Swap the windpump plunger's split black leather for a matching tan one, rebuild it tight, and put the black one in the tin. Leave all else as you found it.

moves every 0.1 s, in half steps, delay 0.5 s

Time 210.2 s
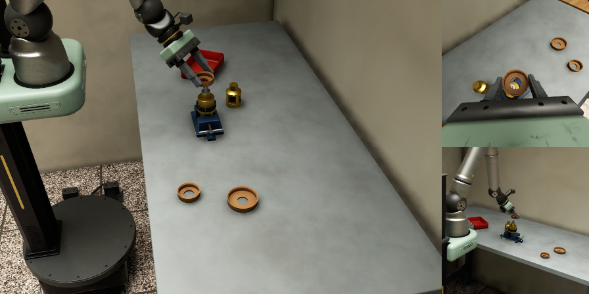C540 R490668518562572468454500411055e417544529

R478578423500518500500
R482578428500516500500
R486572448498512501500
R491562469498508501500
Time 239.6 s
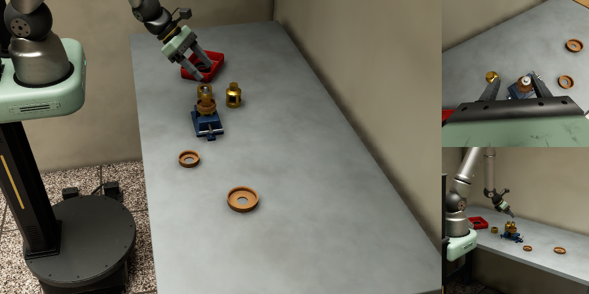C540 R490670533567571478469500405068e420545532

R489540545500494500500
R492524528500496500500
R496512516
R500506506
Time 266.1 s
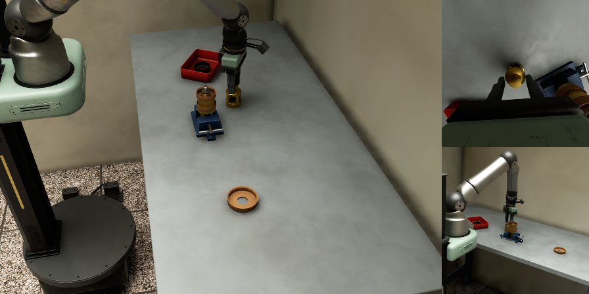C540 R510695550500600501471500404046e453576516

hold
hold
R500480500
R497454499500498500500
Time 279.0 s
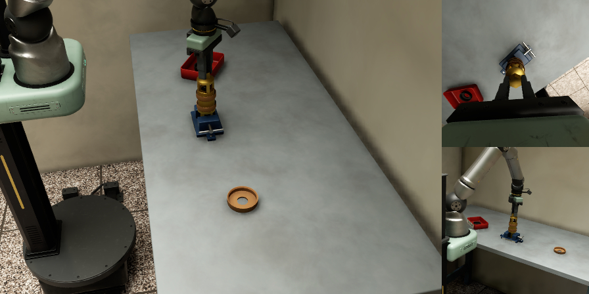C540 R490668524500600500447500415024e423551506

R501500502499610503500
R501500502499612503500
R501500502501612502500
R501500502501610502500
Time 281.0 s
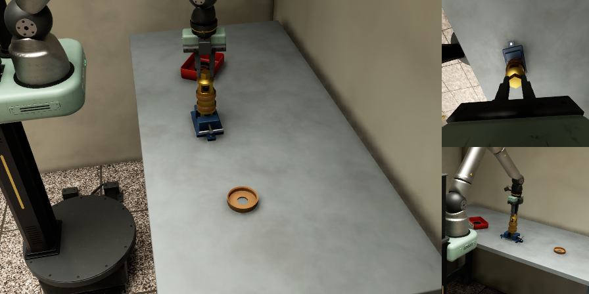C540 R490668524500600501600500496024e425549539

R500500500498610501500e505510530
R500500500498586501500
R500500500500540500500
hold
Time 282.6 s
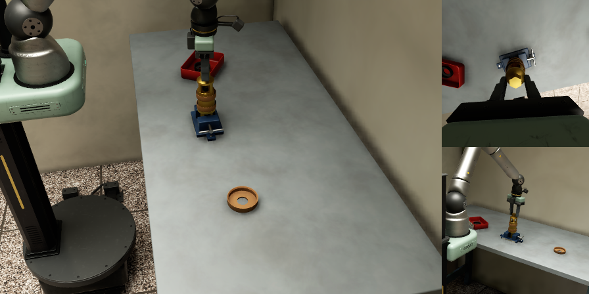C540 R490668524499600501506501400038e427552552

R500500500503390501500
R500500500500390500500
R500500500500390500500
R500500500500390500500
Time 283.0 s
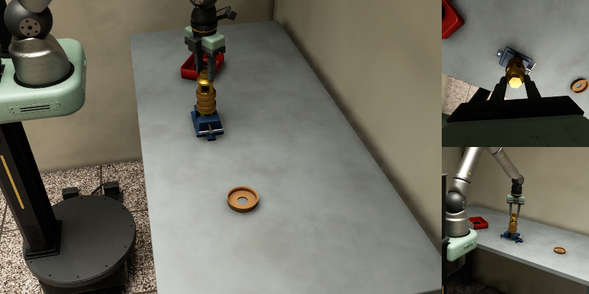C540 R490668524500600500576500435038e426550546

R500500500502390499500
R498500501502390499500
R500500500500392500500
R500500500500392500500
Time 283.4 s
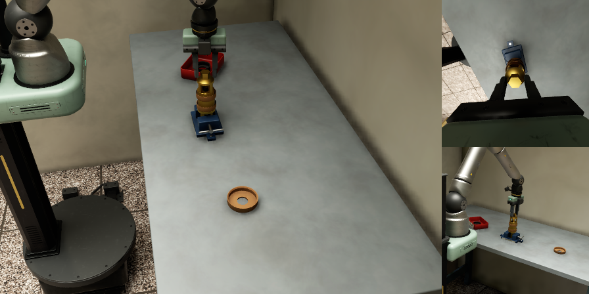C540 R490668524500600500599500513038e425549539

R500500500500390500500
R500500500500390500500
R500500500500390500500
R500500500502390499500
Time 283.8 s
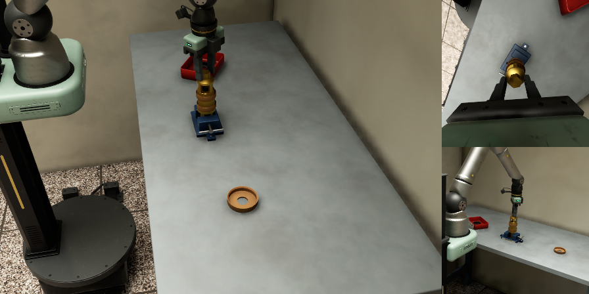C540 R490668524500600500557500582038e425548533

R500500500502390499500
R500500500500390500500
R500500500500390500500
R500500500500390500500
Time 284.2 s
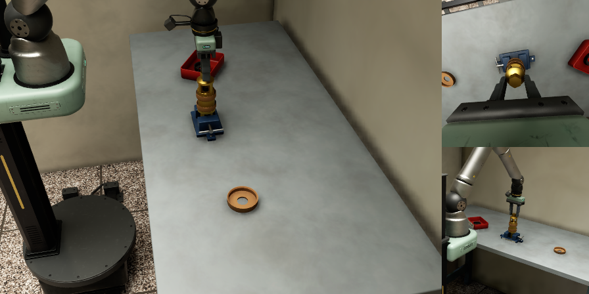C540 R490668524500600500477500597038e424548527

R500500500500390500500
R500500500500392500500
R500500500502392499500
R500500500502390499500
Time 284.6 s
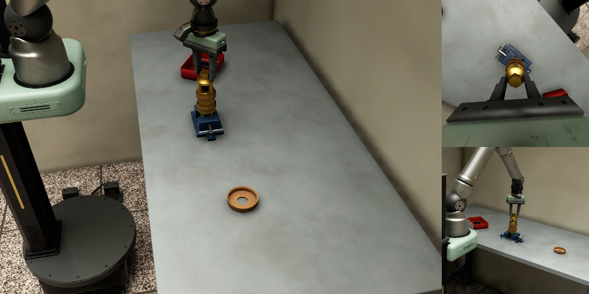C540 R490668524500600500412500548038e424548521

R500500500500390500500
R500500500500392500500
R500500500502404499500e498512461
R500500500502418499500
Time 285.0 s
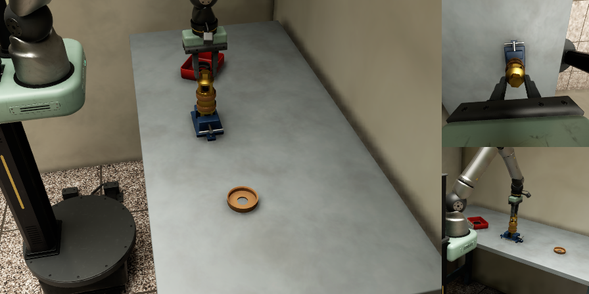C540 R490668524500600500405500468038e424549515

R500500500500440500500
R501500502500462500500
R500500500500482500500
hold
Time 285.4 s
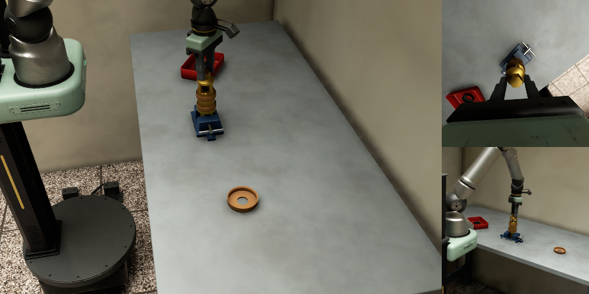C540 R490668524499600500460500409038e423551507

hold
R500500500500500500462
hold
hold
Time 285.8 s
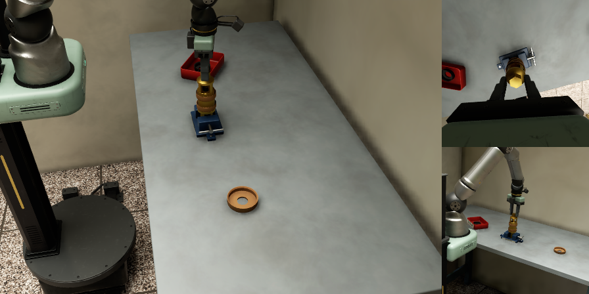C540 R490668524499600500498500400038e423553502

hold
R500500500500508500500
R500502500500548500500
R501502502500588500500
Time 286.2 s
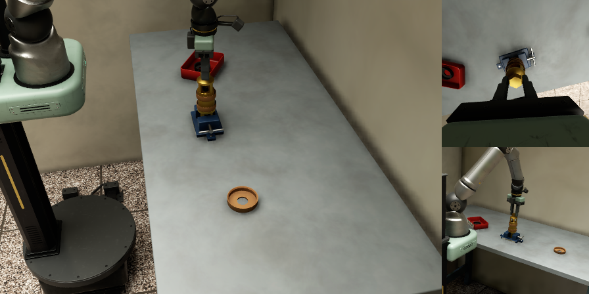C540 R490668524499600500499500400024e423553502

R501502502500606500500
R501502502500610500500
R501502502500610500500
R501502502500610500500
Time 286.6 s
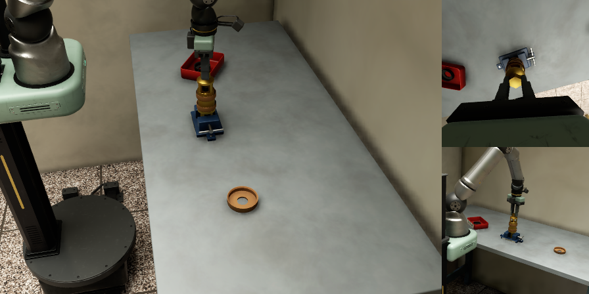C540 R490668524499600500492500400024e423553502

R501502502498610501500
R501502502498610501500
R501502502499610503500
R501502502501610502500
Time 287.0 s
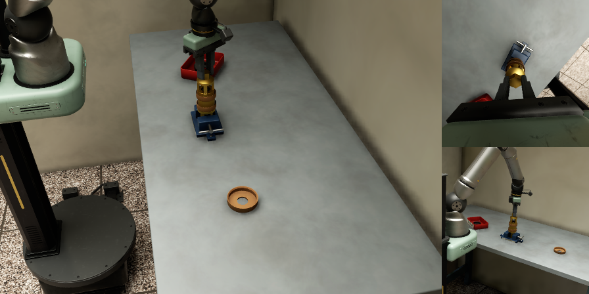C540 R490668524500600500423500436024e423551509

R501502502501610502500
R501502502501610502500
R501502502499612503500
R503502501499612503500
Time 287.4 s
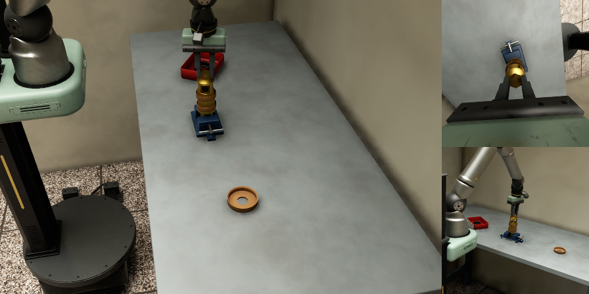C540 R490668524500600500401500514024e423549516

R503502501501610502500
R503502501500610500500
R503502501500612500500
R503502501500610500500
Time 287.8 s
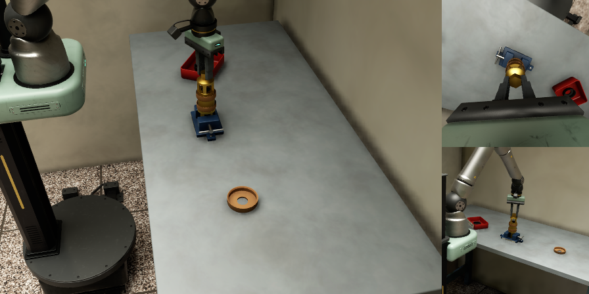C540 R490668524500600500444500583024e424548523

R502502499498610501500
R502502499499610503500
R502502499499610503500
R502502499498610501500
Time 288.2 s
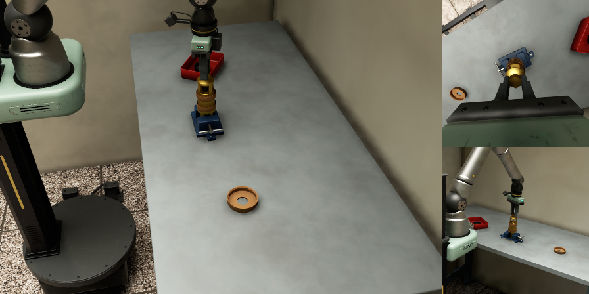C540 R490668524500600500524500597024e424548529

R502500499498610501500
R502500499498610501500
R500500500498610501500
R500500500499610503500e506506525
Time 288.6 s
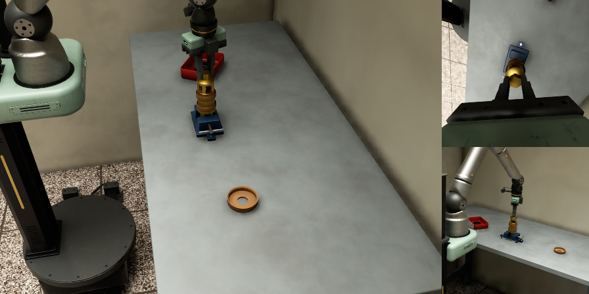C540 R490668524500600501588500547024e425548535

R500500500499610503500
R500500500499610503500
R500500500499610503500
R500500500498604501500
